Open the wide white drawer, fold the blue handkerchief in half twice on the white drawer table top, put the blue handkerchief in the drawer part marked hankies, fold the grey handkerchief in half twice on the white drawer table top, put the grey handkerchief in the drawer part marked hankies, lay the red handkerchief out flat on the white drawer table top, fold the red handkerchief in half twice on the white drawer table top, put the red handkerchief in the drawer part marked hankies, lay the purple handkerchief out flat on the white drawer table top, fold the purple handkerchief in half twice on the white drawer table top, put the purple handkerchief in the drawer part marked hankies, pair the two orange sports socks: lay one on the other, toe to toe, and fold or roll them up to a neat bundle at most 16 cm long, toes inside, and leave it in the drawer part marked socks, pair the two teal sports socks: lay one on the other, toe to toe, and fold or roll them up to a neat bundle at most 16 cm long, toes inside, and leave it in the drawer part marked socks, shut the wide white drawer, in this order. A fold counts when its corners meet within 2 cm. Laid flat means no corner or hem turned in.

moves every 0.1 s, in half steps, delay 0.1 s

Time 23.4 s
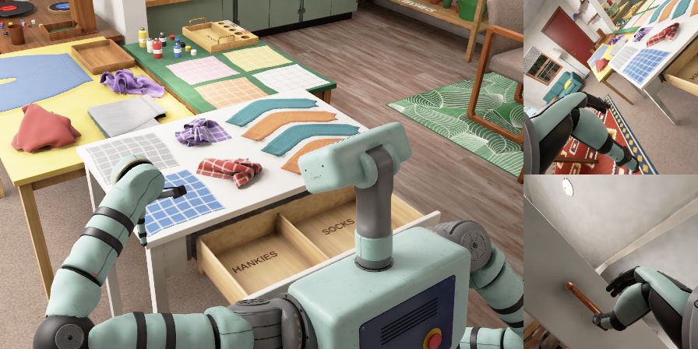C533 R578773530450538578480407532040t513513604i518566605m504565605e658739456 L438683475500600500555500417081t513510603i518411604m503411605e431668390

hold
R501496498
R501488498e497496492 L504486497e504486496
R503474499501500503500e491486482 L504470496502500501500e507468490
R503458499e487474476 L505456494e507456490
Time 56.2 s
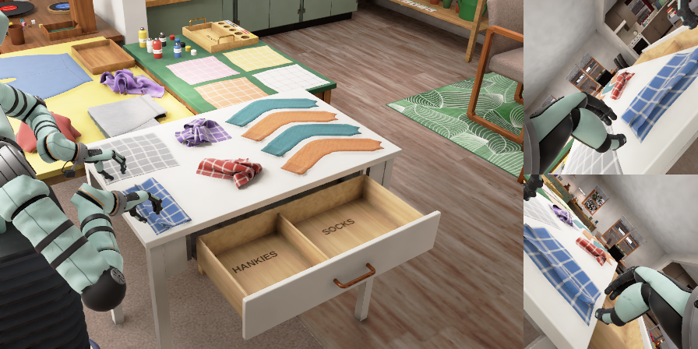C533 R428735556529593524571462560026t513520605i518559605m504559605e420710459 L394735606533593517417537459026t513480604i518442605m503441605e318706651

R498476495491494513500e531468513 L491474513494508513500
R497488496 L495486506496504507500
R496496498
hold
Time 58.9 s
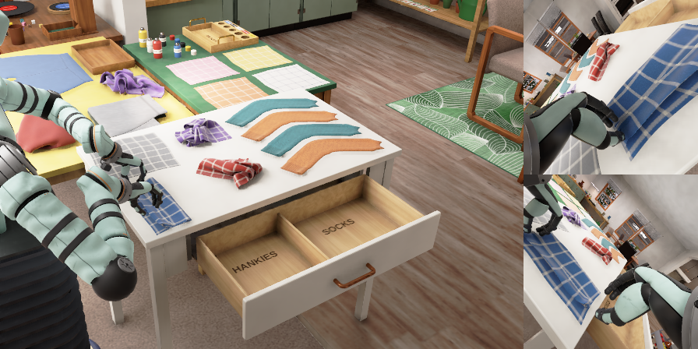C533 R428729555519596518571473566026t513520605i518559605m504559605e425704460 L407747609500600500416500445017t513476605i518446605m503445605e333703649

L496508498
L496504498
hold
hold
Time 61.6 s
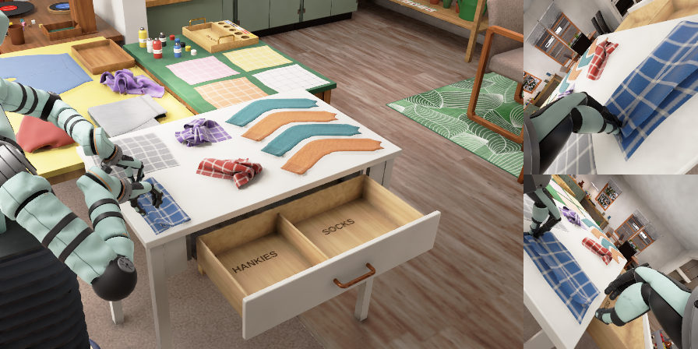C533 R428729555519596518571473566026t513520605i518559605m504559605e425704460 L407748609500600500416501446000t510463605i519460605m506457606e332703649

hold
hold
L495498497501500498500
L491492496503500495500
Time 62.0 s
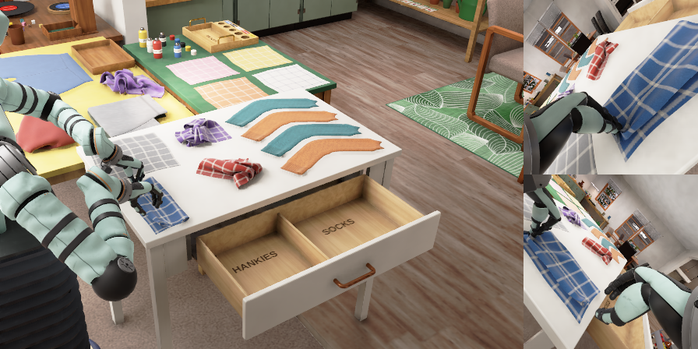C533 R428730555519596518571473566026t513520605i518559605m504559605e425704460 L407748609501600501416501445000t510462605i518463604m506456606e332703649

L489490495507500490500
L485488495508500488500t508466481
L484490492508500488500i497517490
L486492493509500487500
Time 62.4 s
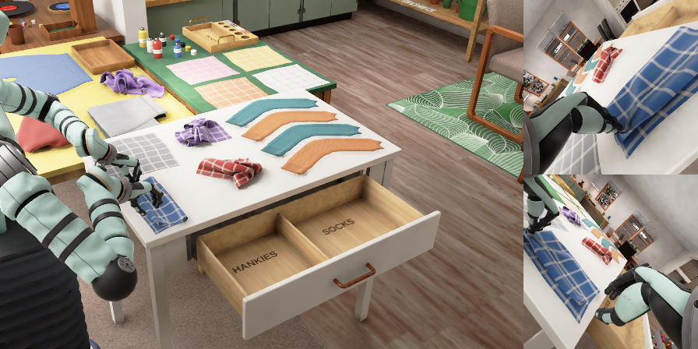C533 R428729555519596518571473566026t513520605i518559605m504559605e425704460 L405746609508600505416509446000t510461604i518464603m506455607e330704649

L484496492510500485500e497500501
L482500491510500485500
L485502490511500483500
L483504489512500481500
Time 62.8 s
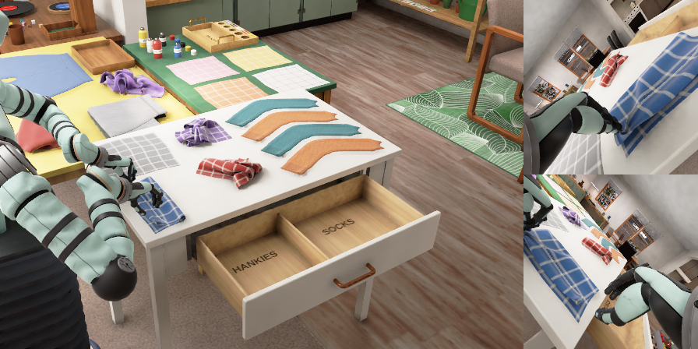C533 R428729555519596518571473566026t513520605i518559605m504559605e425704460 L403745607519597512418523447000t510461604i518463604m506455607e327707648

L480506490512500481500
L480508490513500482500
L484508492510500485500
L487508494507500490500
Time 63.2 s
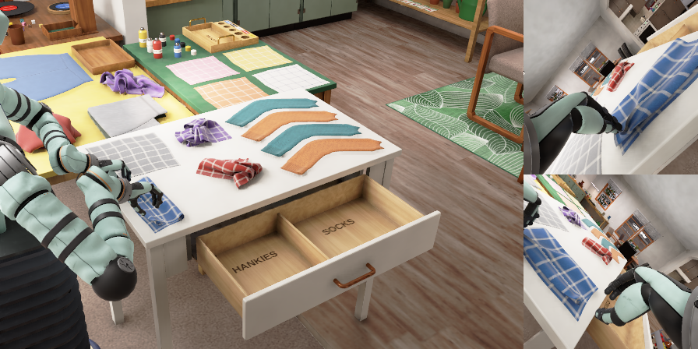C533 R428729555519596518571473566026t513520605i518559605m504559605e425704460 L399746606533592521423540450000t509461604i518464603m506455607e322712646

L493506496
hold
hold
hold
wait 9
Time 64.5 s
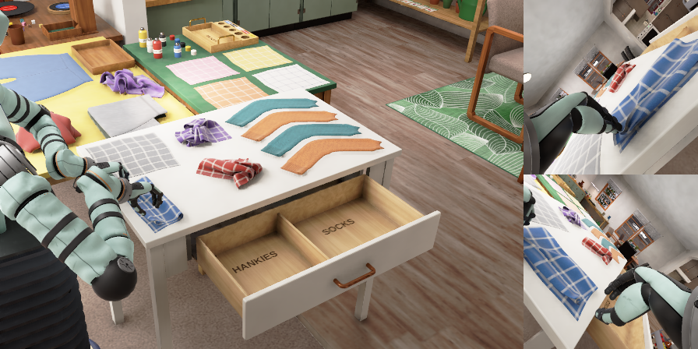C533 R428729555519596518571473566026t513520605i518559605m504559605e425704460 L399746606535591523424542451000t509461604i517464603m506455607e322712645

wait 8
L498496499
L500492500
L502488501e519480512
L502484501e521480512
L504480502
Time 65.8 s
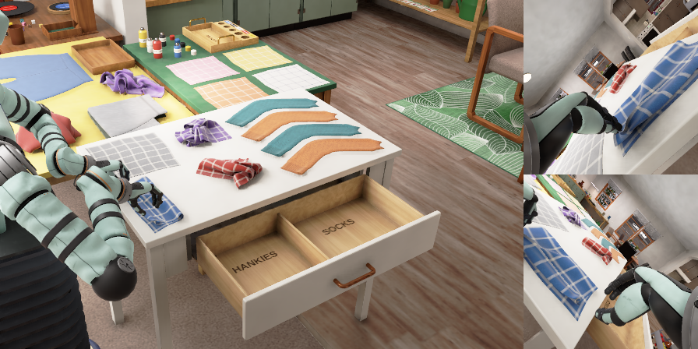C533 R428729555519596518571473566026t513520605i518559605m504559605e425704460 L400744606535591523424542451000t509461604i517464603m506455607e323711646

L504482502
L504482502501500498500
L502482501
L502482501
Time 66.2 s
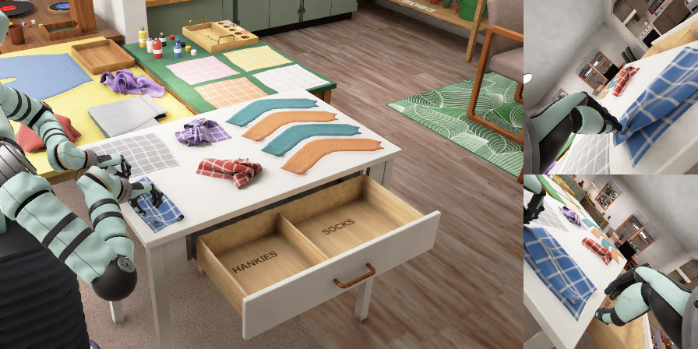C533 R428729555519596518571473566026t513520605i518559605m504559605e425704460 L401740607535591523424542451000t509461604i517464603m506455607e324710646

L504482502
L502486501
L500490500
hold
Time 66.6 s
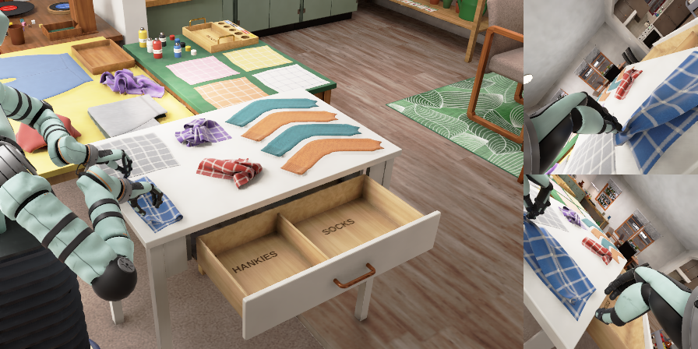C533 R428729555519596518571473566026t513520605i518559605m504559605e425704460 L402736608536591523424542451000t509461604i517464603m506455607e325710647

hold
hold
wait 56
R496510512496502504500t500498500i500502500m500502500
R497522528491508509500
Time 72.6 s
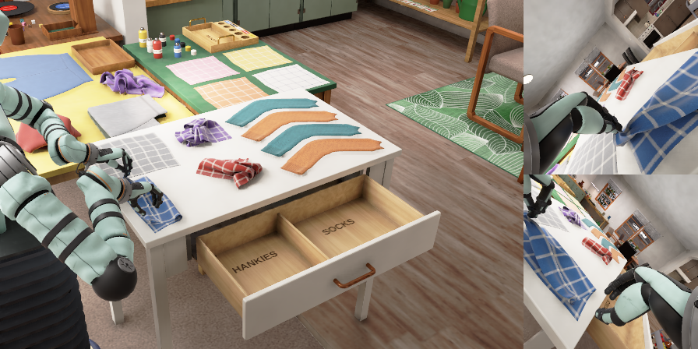C533 R428729555519596518571473566026t513520605i518559605m504559605e425704460 L402736608536591523424542451000t509461604i517464603m506455607e325710647

R499530542488512514500i500501500
R499536547485514517500
R498536539484516519500 L498500499
R498532530485516517500
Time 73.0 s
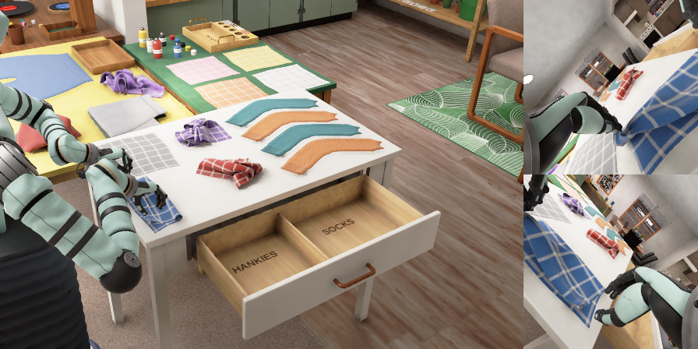C533 R428736563510599508578487561030t512518605i518561606m504561605e425711473 L402736608536591523424542451000t509461604i517464603m506455607e325710647

R497528519489512513500
R496526507494506508500e505498525
R497524501e508494511
R497524501e504496506
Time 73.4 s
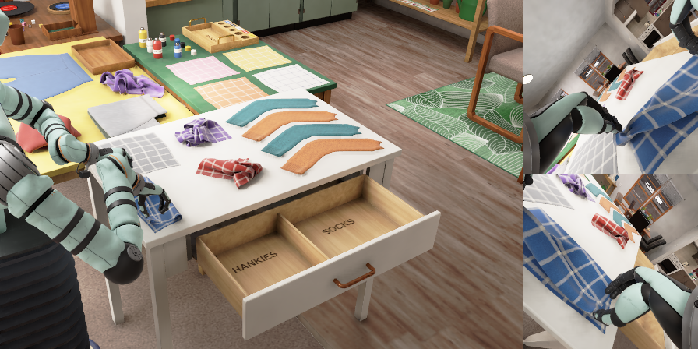C533 R428743568500600499584500555030t512518605i518561606m504561605e424714482 L402735608536591523424542451000t509461604i517464603m506455607e325710647

R497522501e502498505
R496518500e504496506
R496514498
R496508498
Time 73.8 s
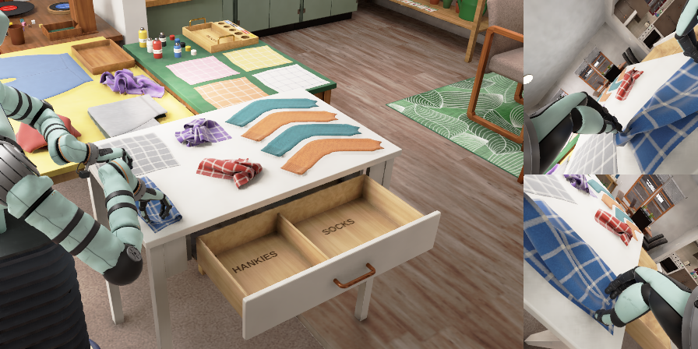C533 R428747568500600499584500555030t512518605i518561606m504561605e423715482 L402735608536591523424542451000t509461604i517464603m506455607e325710647

R496504498
hold
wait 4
R496498498
hold
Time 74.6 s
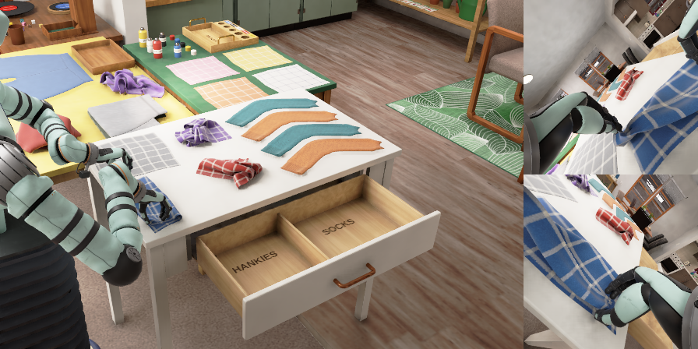C533 R428748568500600499584500555030t512518605i518561606m504561605e423715481 L402735608536591523424542451000t509461604i517464603m506455607e325710647

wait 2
Rt500502500i500498500m500498500
Rt500506500i500494500m500495500
Rm500495500
Rt500506500i500494500m500494500
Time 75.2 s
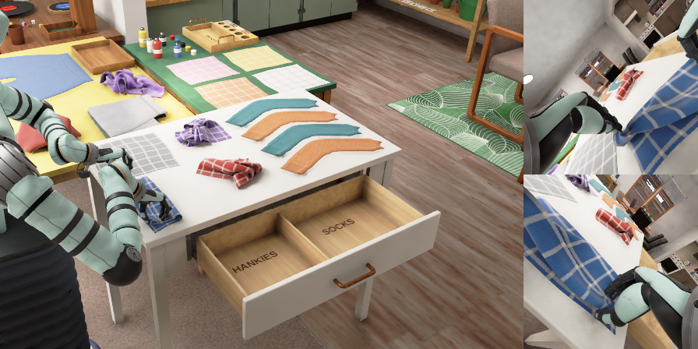C533 R428748568500600499584500555026t512520605i518558606m504559606e423715481 L402735608536591523424542451000t509461604i517464603m506455607e325710647

Rt500505500i500494500m500494500
Rt500505500i500494500m500494500
Rt500505500i500494500m500494500
Rt500505500i500494500m500494500
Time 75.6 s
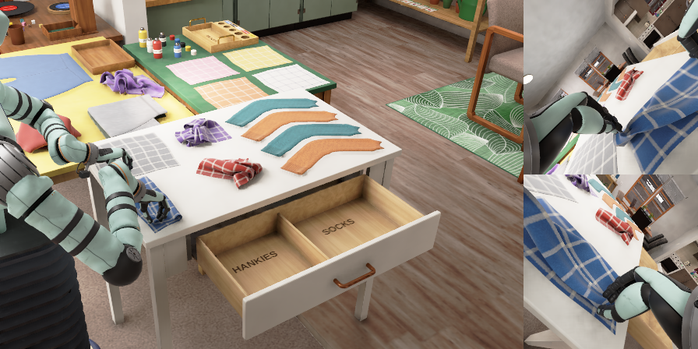C533 R428748568500600499584500555012t513527605i518551606m504552606e423715481 L402735608536591523424542451000t509461604i517464603m506455607e325710647

Rt500505500i500494500m500494500
Rt500506499i500493499m500494499
Rt500506499i500493498m500494499
Rt500506500i500494498m500494500
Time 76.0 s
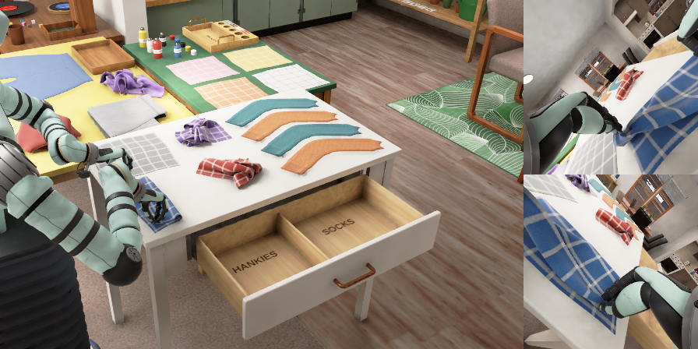C533 R428748568500600499584500555000t513532605i518544606m504544605e423715481 L402735608536591523424542451000t509461604i517464603m506455607e325710647

Rt500502500i500494498m500495500
Rt501512496i499492497m500496498
Rt503525489i497484493m501492495
Rt505536481i496477488m501489493
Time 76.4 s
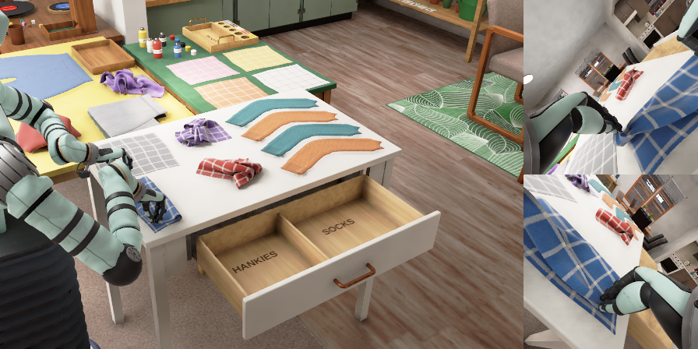C533 R428748568500600499584500555000t512532606i519543606m503541606e423715481 L402735608536591523424542451000t509461604i517464603m506455607e325710647

Rt505535481m501489493
Rm500488493
hold
hold
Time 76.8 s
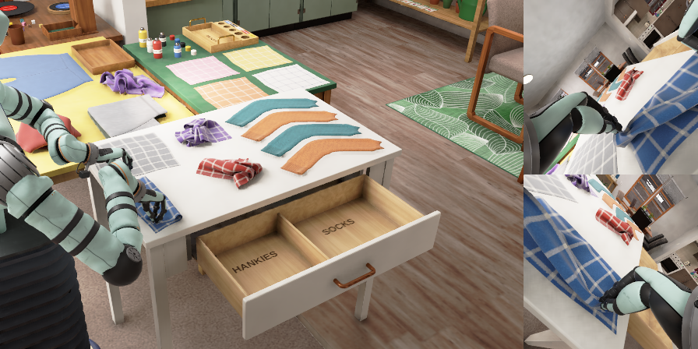C533 R428748568500600499584500555000t511535605i518539604m504541606e423715481 L402735608536591523424542451000t509461604i517464603m506455607e325710647

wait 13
R499494497 L500500500498500504500
R503486499 L502500505496500509500e518474513
R505480503 L504498509491500513500e521468517
R507476504500502500500 L506496510489500517500e521470517
